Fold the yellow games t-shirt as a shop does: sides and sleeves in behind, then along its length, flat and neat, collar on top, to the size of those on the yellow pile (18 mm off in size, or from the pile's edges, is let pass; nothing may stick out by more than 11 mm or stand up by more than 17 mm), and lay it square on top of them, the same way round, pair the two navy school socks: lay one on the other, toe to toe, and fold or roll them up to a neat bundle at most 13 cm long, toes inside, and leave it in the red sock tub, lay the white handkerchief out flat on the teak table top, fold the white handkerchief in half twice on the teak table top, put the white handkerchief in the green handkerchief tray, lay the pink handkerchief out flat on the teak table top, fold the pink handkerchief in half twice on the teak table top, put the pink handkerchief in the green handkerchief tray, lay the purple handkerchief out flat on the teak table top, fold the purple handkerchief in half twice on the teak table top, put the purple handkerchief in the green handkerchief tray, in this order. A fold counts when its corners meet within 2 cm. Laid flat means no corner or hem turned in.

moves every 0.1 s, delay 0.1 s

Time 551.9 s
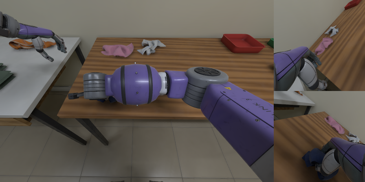C552 R464606324500600500488500599010t517541620i520563623m504569623r488569621e543555296 L412566353503600508454509412050t514486624i521421626m504420626r487420622e381515256 E500552

Rt499495502r500495500
Rt499496502m500499501r500496500
Rt499496501i501500500
Rt500497501r500498500
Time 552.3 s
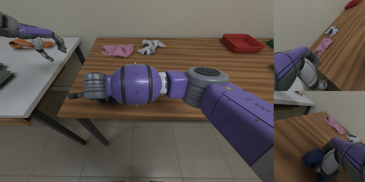C552 R464606324500600500488500599014t516536622i520563624m504567624r488563621e543555296 L412566353503600508454509412050t514486624i521421626m504420626r487420622e381515256 E500552

Rt500497501r500498500
Ri500501501
Rt500498501
hold
hold
Rm500499500r500499500
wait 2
R500499499
R500496499t500498500r500503500
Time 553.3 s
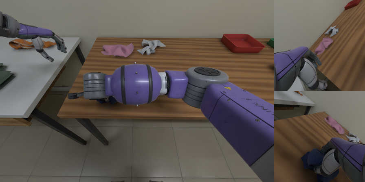C552 R464606324500600500488500599018t515531624i521564626m504566625r488560622e543555296 L412566353503600508454509412050t514486624i521421626m504420626r487420622e381515256 E500552

R500493500t500497500i500501500r500505500
R500491500r500505500
R500490500
R500488500
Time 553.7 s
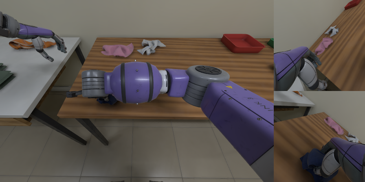C552 R464603323500600500489500599022t515529624i521565626m504565625r488565622e543554297 L412566353503600508454509412050t514486624i521421626m504420626r487420622e381515256 E500552

R500488500
R500489500
R500490500
R500491500
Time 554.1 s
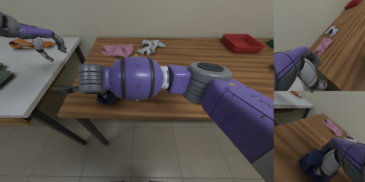C552 R464598323500600500488500599022t515528624i521565626m504565625r488565622e543552297 L412566353503600508454509412050t514486624i521421626m504420626r487420622e381515256 E500552

R500494500
hold
hold
hold
R500505500
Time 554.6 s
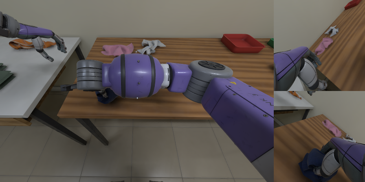C552 R464596323500600500488500599022t515528624i521565626m504565625r488565622e543551298 L412566353503600508454509412050t514486624i521421626m504420626r487420622e381515256 E500552

R501511501500500501500e503502500
R502514501
R502514502
R501514501
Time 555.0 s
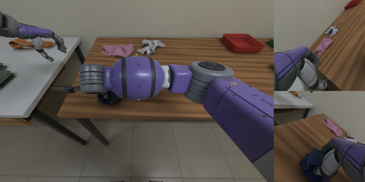C552 R464599323499600500488500599022t515528624i521565626m504565625r488565622e544552297 L412566353503600508454509412050t514486624i521421626m504420626r487420622e381515256 E500552

R501512501t500497500i500503500m500503500r500503500
R501508501t500496500i500504500m500504500r500504500
R500505501t500498500i500503500m500502500r500503500
Rt500494500i500506500m500506500r500507500
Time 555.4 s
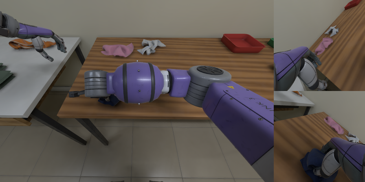C552 R465604324499600500489500599027t515526624i521568626m504568625r488568622e544555297 L412566353503600508454509412050t514486624i521421626m504420626r487420622e381515256 E500552

Rt500494500i500506500m500506500
hold
hold
hold
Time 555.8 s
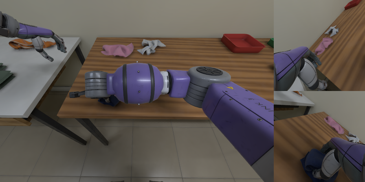C552 R465605324499600500489500599039t515520624i521574626m504574625r488575622e544555296 L412566353503600508454509412050t514486624i521421626m504420626r487420622e381515256 E500552

Rt500497500i500502500m500502500r500502500
Rt500495500i500505500m500505500r500505500
hold
hold
hold
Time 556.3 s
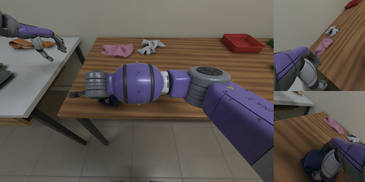C552 R465605324499600500488500599048t515516624i521578626m504579625r488579622e544555296 L412566353503600508454509412050t514486624i521421626m504420626r487420622e381515256 E500552

hold
Rt500497500i500502500m500502500r500502500
Ri500503500m500503500r500503500
Rt500497500
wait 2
R500501500
R500502500
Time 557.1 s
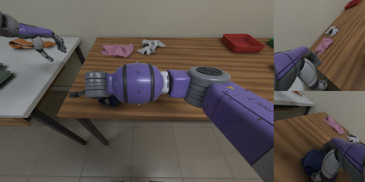C552 R465605324499600500488500599055t515512624i521582626m504582625r488582622e544555296 L412566353503600508454509412050t514486624i521421626m504420626r487420622e381515256 E500552

hold
hold
hold
R500501501t500501500i500499500m500499500r500499500
R500503501
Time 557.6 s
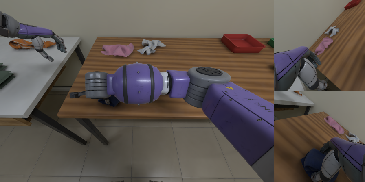C552 R465605324499600500488500599056t515512624i521582626m504582625r488582622e544555296 L412566353503600508454509412050t514486624i521421626m504420626r487420622e381515256 E500552

R500505501499499499500
R500506500
R500505500500500500500
hold
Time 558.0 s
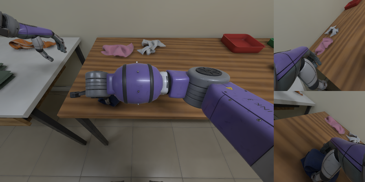C552 R465606325500600500488500599055t515511624i521581625m504581625r488582622e544555297 L412566353503600508454509412050t514486624i521421626m504420626r487420622e381515257 E500552

R501504500t501506500i500495500m500495500r500495500
Rt501505500
R501503500t501505500m500495500r500495500
Rt500505500i500495500m500495500r500495500
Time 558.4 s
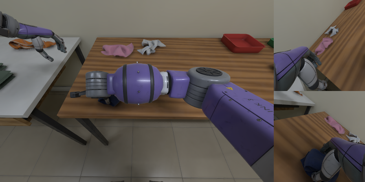C552 R465606325499600500488500599050t515513624i521579626m504577625r488577622e544556296 L412566353503600508454509412050t514486624i521421626m504420626r487420622e381515256 E500552

Ri500495500m500495500r500495500
Rt500505500i500495500m500495500r500495500
Rt500505500i500494500m500495500r500495500
Ri500494500m500495500r500495500
